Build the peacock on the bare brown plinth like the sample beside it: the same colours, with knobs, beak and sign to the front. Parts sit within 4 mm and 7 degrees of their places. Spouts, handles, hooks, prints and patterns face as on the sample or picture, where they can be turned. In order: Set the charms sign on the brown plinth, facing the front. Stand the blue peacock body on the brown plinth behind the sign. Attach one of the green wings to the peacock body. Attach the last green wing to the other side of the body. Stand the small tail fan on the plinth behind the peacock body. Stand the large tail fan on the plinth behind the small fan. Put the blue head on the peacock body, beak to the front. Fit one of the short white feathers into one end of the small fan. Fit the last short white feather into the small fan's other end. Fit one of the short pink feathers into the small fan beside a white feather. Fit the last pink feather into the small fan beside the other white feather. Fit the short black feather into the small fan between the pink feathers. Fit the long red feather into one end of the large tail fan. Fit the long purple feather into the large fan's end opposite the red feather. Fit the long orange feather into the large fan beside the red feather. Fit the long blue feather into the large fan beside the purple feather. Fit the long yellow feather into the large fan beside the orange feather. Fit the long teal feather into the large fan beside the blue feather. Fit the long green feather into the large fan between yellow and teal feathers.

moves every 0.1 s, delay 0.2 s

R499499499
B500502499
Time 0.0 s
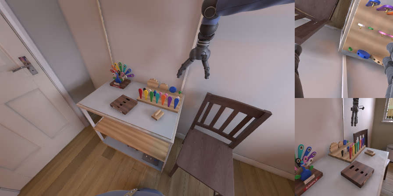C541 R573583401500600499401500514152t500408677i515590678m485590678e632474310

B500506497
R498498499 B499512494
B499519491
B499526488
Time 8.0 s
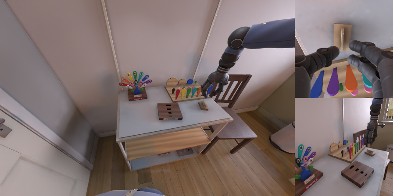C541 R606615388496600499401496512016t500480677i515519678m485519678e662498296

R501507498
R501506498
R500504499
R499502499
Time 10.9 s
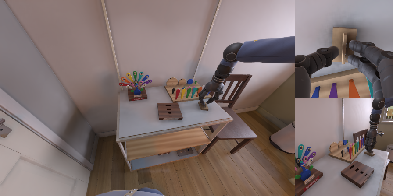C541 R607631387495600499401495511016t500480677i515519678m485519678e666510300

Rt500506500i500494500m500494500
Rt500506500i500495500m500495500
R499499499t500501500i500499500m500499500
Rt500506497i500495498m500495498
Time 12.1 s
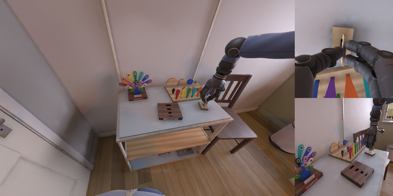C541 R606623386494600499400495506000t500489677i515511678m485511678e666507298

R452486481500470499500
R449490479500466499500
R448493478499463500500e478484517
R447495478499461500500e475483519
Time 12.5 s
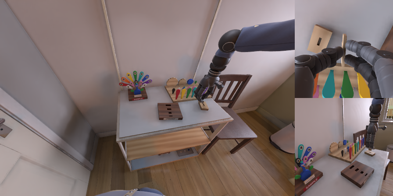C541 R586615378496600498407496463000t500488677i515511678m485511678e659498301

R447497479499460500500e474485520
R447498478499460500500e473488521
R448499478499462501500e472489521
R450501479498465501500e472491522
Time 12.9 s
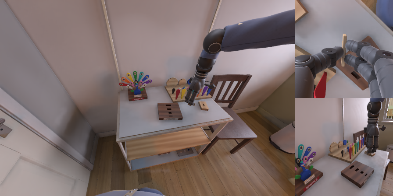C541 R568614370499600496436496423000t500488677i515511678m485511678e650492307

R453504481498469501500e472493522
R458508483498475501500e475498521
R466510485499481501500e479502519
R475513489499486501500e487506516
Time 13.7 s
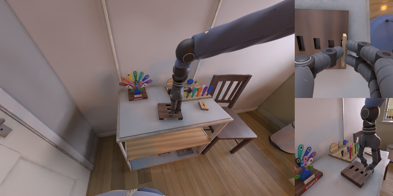C541 R539622357501600493500493400000t500488677i515511678m485511678e628488325

hold
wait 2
R498500500
R498503500
R499505501
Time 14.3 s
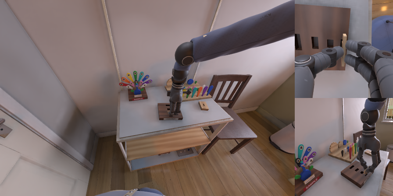C541 R538624357500600492502492400000t500488677i515511678m485511678e628489325

R499504501
R499503500
R499502499
R499502499
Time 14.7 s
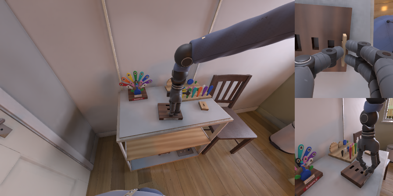C541 R538626358500600492502492400000t500488677i515511678m485511678e628491326

R499503499
R499503499
R499503499
hold
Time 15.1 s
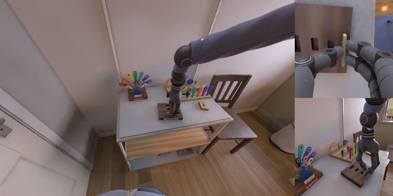C541 R538627358500600492502492400000t500488677i515511678m485511678e628492327

hold
hold
R499502499
R499505499
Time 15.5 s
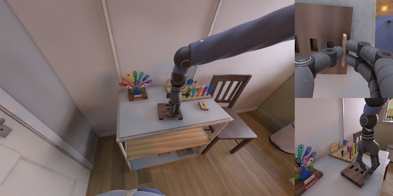C541 R538628358500600492502492400000t500488677i515511678m485511678e628492328

R499507500
R499506500
R499506499499500500500
R499506499
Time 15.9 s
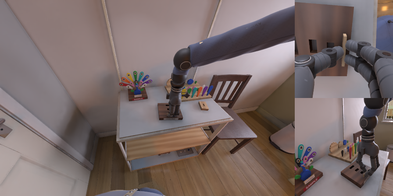C541 R538630358500600492502492400000t500489677i515511678m485511678e628493328

R499505499
hold
hold
R499501499t500507497i500493497m500493497
R499499499t500499500i500499500m500499500
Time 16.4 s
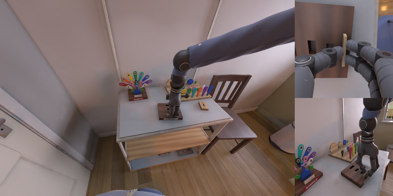C541 R538632358500600491502491400001t500489676i515512678m485512678e628495330

R499498499t500499500i500501500m500501500e499498499
Rt500498500i500503500m500503500
R499498499t500497500i500504500m500504500
R499497499t500494500i500505500m500505500
R499492499i500503500m500503500
R499485500500501499500t500497500
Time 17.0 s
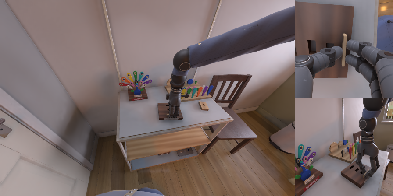C541 R538631358500600491502491400008t500485677i515515679m485515679e627494329

R501476504501506499500
R504470510501511499500
R511466519501517499500e508487485
R517466529501523498500t500497500i500503500m500503500e507488486
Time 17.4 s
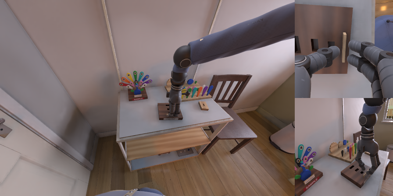C541 R538626359501600492498492400014t500481677i515518679m485518679e628491327

R522471537501528498500t500495500i500504500m500504500e508494489
R524477541501532498500t500496500e507500494
R526481543502535498500e507503497
R527484544502537498500e505505500
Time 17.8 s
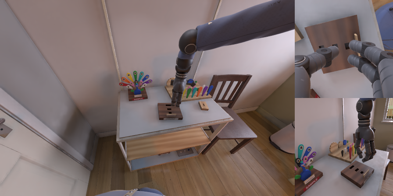C541 R545613370500600493468493406019t500479677i515520679m485520679e631486321

R528488543502539498500
R528490543503540497500
R529492545503542497500
R529493545503542498500e499511509
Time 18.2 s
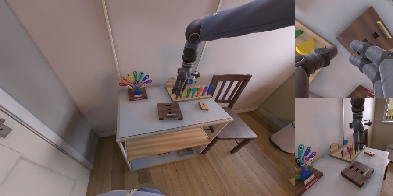C541 R556606389499600495424496435022t500476677i515521679m485521679e633487320

R529495545503543499500e497511510
R529495544503543499500e490502509
R529497544502543499500e487503512
R528498545503543499500e489510515
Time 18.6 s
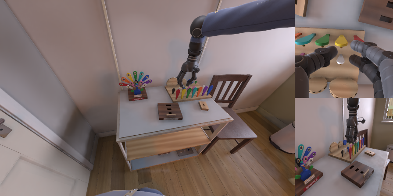C541 R568604408499600498400499490022t500476677i515521679m485521679e633492323

R529501545503542499500
R530503544503540499500
R528504544502538500500
R527505543502535500500
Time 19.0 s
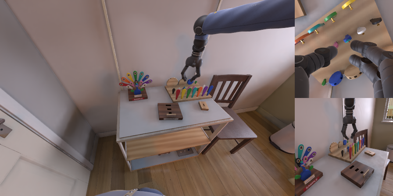C541 R583604429499600500417499556022t500476677i515521679m485521679e627497331

R526508541502531500500e481524523
R524510538502528500500e479524523
R520513533502523500500e480526522
R516515527502518500500e482526520
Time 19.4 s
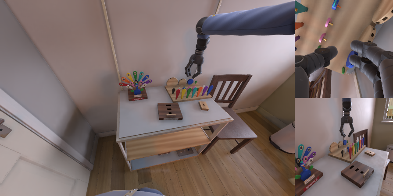C541 R594607447499600502453498588022t500476677i515522679m485521679e620506340

R511516519502512499500
R507515513502509499500
R503513506501506499500
R500509502501504500500
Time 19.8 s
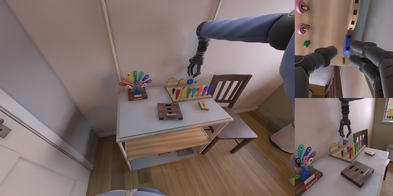C542 R601613457499600503475497597022t500476677i515522679m485521679e615513344

R498505500
hold
Ri500501500
hold
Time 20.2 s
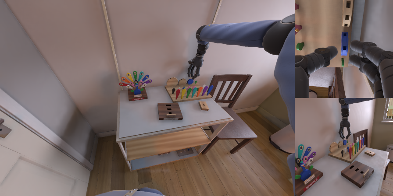C541 R602618459499600504481496598022t500476677i515521679m485521679e615516346

R498499499i500502499m500501499
R499505500499499499500
R499512502498499499500i500503500
R498517502i500504500
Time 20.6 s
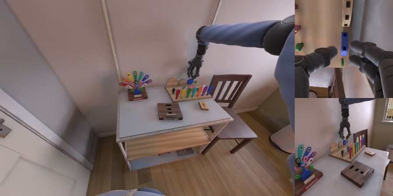C541 R602618459499600505481495598022t500476677i515520678m485521678e616517346

R498519502498500500500
R499517502i500506501m500504501
R499512502t500505500i500500501m500498501
R498507502i500498501m500497501
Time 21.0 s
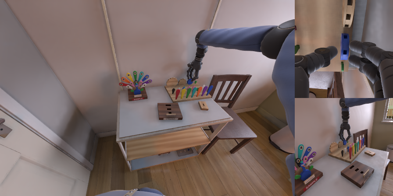C541 R602624460499600505481495598020t500476677i515519677m485520677e617520347

R498506501t500506500i500497501m500496500
Rt500506500i500496501m500495500
Rt500503499i500499500m500499500
Rt500508496i500495497m500495498
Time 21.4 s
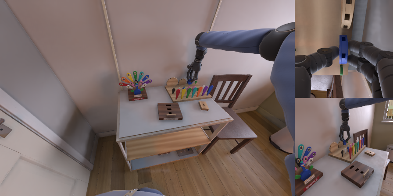C541 R602627460499600505481495598012t500481677i515515678m485516678e617522347

Rt500514493i500490495m500490495
R498499499t500516493i500490495m500489495
R498494499i500489496m500489496
R498487499
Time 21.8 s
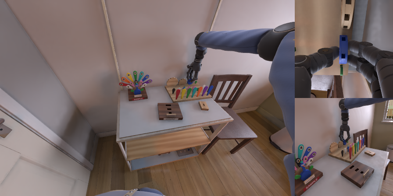C541 R602627460499600504481496598009t500482676i515514677m485515678e616522347

R498478499498498499500
R497470497499495499500e485487503
R491466489499490499500e493479496
R485464479499484499500e502474490
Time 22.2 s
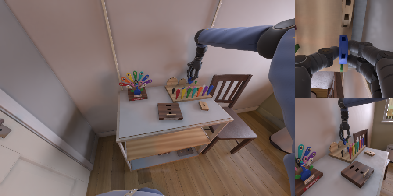C542 R602622459500600503480497598009t500482676i515514678m485514678e614520347

R479467469499478499500e510471485
R474470463499474499500
R472474460499470500500
R471477459498467500500
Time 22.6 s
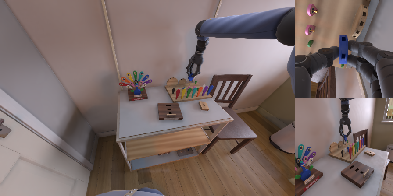C542 R595609450500600503456498590009t500482676i515514678m485514678e617508342

R470480458498465499500e509475481
R468481457498463499500e506474481
R468483456498461500500e506476481
R469485455498459500500e506479482
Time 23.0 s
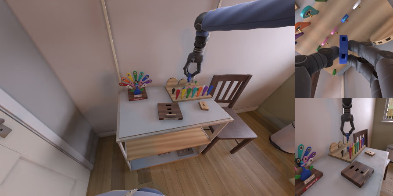C541 R582599432501600502416499554009t500482676i515514678m485514678e625493330

R469488455498458500500e505480483
R468490455498458500500e503481484
R467492454498458500500e502483485
R467494454498458501500e501485487
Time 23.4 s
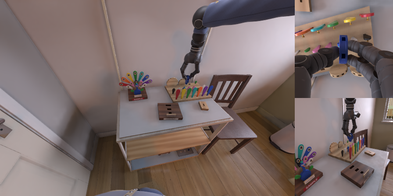C541 R572595416500600501400500505009t500482676i515514678m485514678e627485323

R467497454497458501500e500487489
R468500454498458501500e499488490
R468505454498460501500
R468509455498461501500
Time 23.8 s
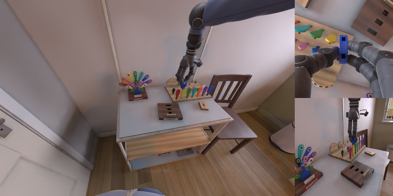C541 R557593395500600499419500442009t500482676i515514678m485514678e628476315

R470515457498463501500
R471520459498465501500e496499503
R474526463498469501500e495503507
R478529468499473501500e495507510
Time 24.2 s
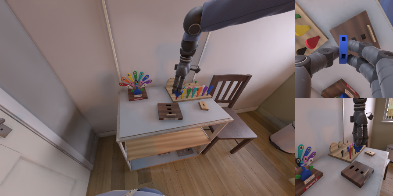C541 R546599377500600497459498409009t500482676i515514678m485514678e626474314

R484530476499479501500e498512512
R489529484499484501500e498514513
R492526490499488501500e499514513
R495521494499491501500e500512511
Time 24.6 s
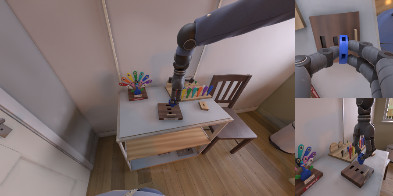C541 R539610367501600496488497401009t500482676i515514678m485514678e624475318

R497515496500494501500
R498510498500496500500
R499504499
hold
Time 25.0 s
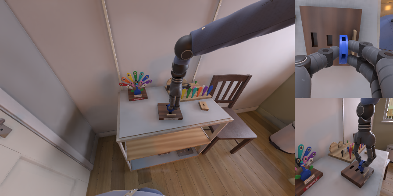C541 R538619365500600496501496400009t500482676i515514678m485514678e623480323

hold
R500500498499501501500
R501502498499502501500
R500503499
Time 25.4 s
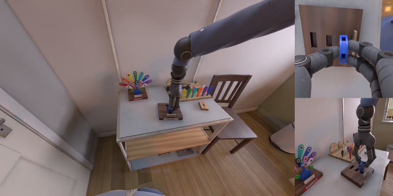C541 R538620365500600495501495400009t500482676i515514678m485514678e623481323

R499502499
R499502499
R499502499i500488495
R499502499
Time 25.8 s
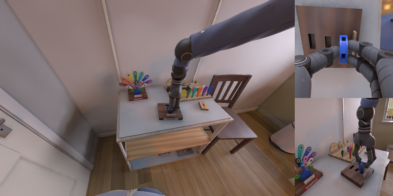C541 R538621364499600495500495400009t500482676i515514678m485514678e624482323

R499502499
R499502499
hold
hold
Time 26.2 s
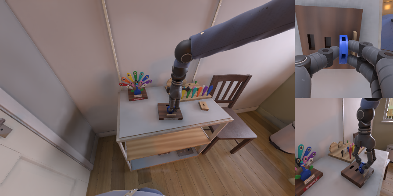C541 R538623364499600495500495400009t500482676i515514678m485514678e624483324

hold
R499502499t500523490i500482492m500484493
R499505499t500529485i500477489m500478490
R499507499t500530485
R499507500499500500500i500476488
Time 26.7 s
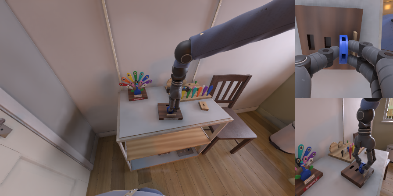C541 R538624364499600495500495400008t500483676i515514677m485514678e624484325

R499507500m500477490
R499507499
R499505499
hold
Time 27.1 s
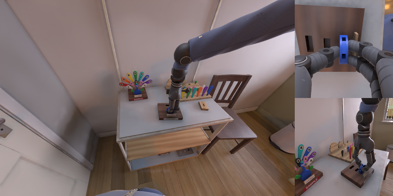C541 R538626365499600494500494400008t500483676i515514677m485514678e624485326

hold
R499502499t500515494i500488495m500488496
R499500499t500499500i500499500m500499500
R499499499t500499500i500501500m500501500
Rt500498500i500502500m500502500
R499498499t500498500i500503500m500503500
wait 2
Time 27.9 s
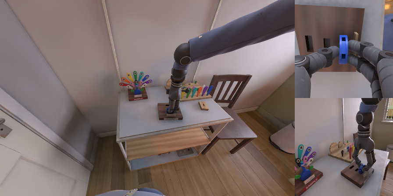C541 R538626364499600494500494400013t500480677i515516678m485517678e624485326

R499497499i500502500m500502500
R499491499
R500484500i500502500e500491492
R501474502500501500500e503486487
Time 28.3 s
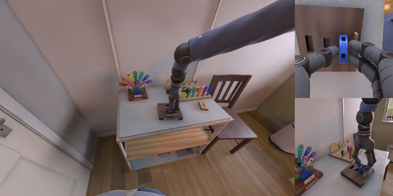C541 R538625364499600494500494400017t500479677i515518678m485519678e624485326

R505466505500502501500e507486483
R515465514499502502500t500499500e516490481
R526469523499503504500t500502500i500497500m500497500e522496480
R535476530498504505500t500505498i500497499m500495498e526503481
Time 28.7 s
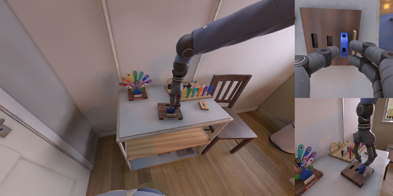C541 R539616366499600494498494400018t500479677i515520678m485520678e625479320

R540480534498505506500t500502500i500498500m500498500e527510484
R541484535498506506500t500506498i500496499m500495498e532525491
R542488535498507506500t500499501i500500501m500501501e530527495
R543492535498507506500t500504499i500497499m500496499
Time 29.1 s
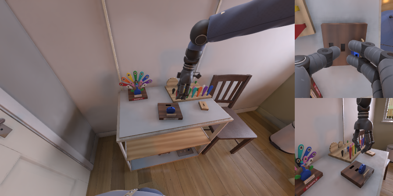C541 R555604380490599491493490401012t500482676i515517677m485516678e639482311

R542493536498507507500t500497501i500501501m500502501
R542494536497507507500t500498501
R543497536497507507500e510522506
R543499536497507507500e508527511
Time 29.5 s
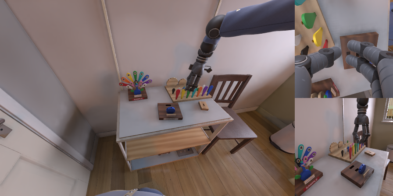C541 R572601395478597489484485402010t500483676i515516678m485515677e646490310

R543501535497507507500
R543504536497506507500
R541507536497506506500
R540510536496506506500
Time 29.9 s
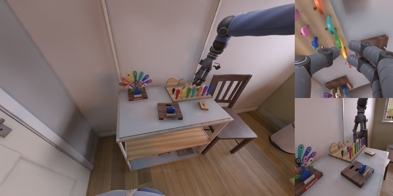C541 R588601408468594486477478405012t500482677i515517678m485517678e648497313

R539514535496506506500
R537520533497506505500
R532524529497505504500
R523527523498503503500
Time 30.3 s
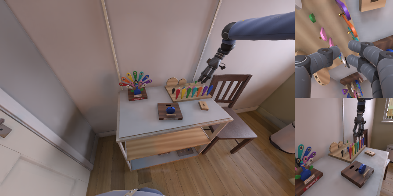C541 R607607425456588484471469409012t500482677i515517678m485517678e638507327

R513528518499502502500
R505527510499502501500
R499523504499502501500
R495516500
